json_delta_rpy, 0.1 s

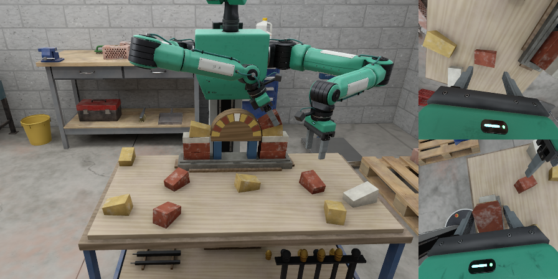R 405 142 217, 1 53 -85, 100 -1 0, 70. L 578 253 166, 0 0 -100, -98 -22 0, 70. Base. Camera 1513 -155 661, -90 4 -43, 4 100 0

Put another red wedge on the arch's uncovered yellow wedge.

{"right": {"position": {"x": 0.4, "y": -2.7, "z": 8.9}}, "left": {"position": {"x": -0.7, "y": -5.6, "z": -1.2}}}
